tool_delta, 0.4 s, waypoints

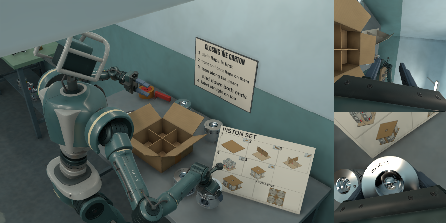R 167 1127 1032, 28 90 34, 71 5 -70, 105. L -119 872 1476, 82 19 -53, 8 -97 -22, 51. Base. Camera 1228, -1 56 83, 100 2 0

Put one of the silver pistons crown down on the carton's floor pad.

R557446437531498512489 L481511537498496483554 B500500500
